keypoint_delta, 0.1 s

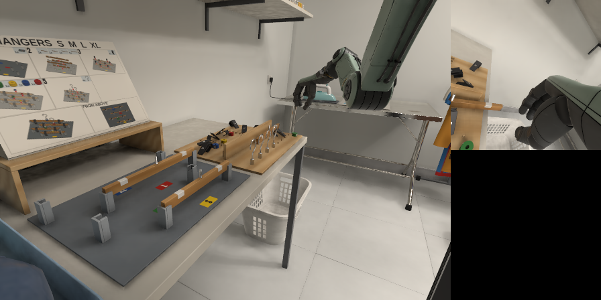R 357 204 1144, -10 98 18, -46 -21 86, 24, tips 19 34 149, 31 78 150, 8 77 150, -13 49 80. Base. Camera 346, 1 36 93, 100 -2 0

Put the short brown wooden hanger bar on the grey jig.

R489504505502499501502502491t500500500i500499500m500500500r500501500 B500500500
